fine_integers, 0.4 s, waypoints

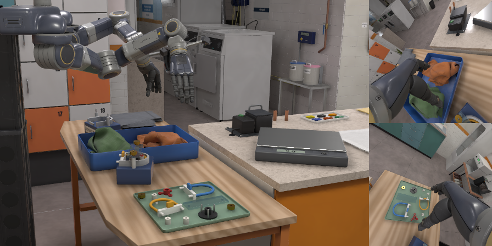R 520 -190 373, 7 6 -100, -4 -100 -7, 96, tips 15 -12 123, 21 106 124, 4 106 125, -13 107 122, -28 104 102. L 443 170 316, 2 -7 -100, -49 -87 6, 96, tips 15 12 123, 21 -106 124, 4 -106 125, -13 -107 122, -28 -104 102. Base. Camera 222 -1765 699, 17 95 -26, 98 -18 1
51998,-18983,37326,-30729,581,-1052,9600,1493,-1204,12306,2112,10563,12425,394,10631,12533,-1256,10667,12163,-2815,10435,10223,44298,17027,31598,29733,-7785,543,9600,1502,1195,12310,2111,-10564,12424,397,-10617,12530,-1257,-10692,12153,-2815,-10437,10222,0,0,0

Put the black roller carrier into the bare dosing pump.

51880,-19069,37373,-30727,580,-1070,9600,1492,-1200,12307,2112,10562,12425,393,10631,12533,-1256,10666,12164,-2815,10434,10224,44182,16936,31663,29743,-7789,565,9600,1501,1195,12310,2112,-10563,12425,397,-10616,12531,-1257,-10692,12153,-2815,-10436,10223,5010,-7348,-1224
